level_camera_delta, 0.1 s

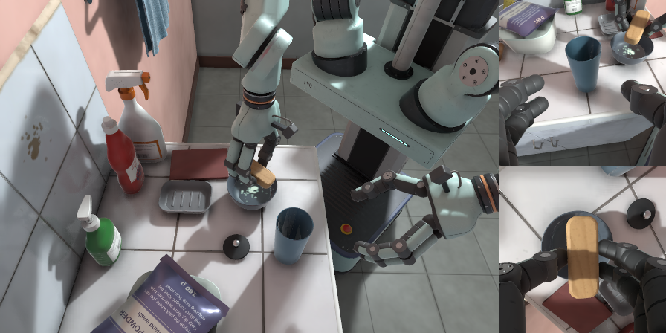R 25 602 455, -1 99 -15, -64 -12 -76, 32, tips 0 -28 176, 15 25 178, -15 27 178. L 223 543 295, -80 59 6, 9 2 100, 92, tips 0 58 177, 15 -56 178, -15 -56 178. Camera 1523, 2 79 61, 100 -3 0

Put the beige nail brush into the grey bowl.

R500500499500500500485t500509497i500494498m500491498 L503498500500500500501t500500500i500500500m500500500
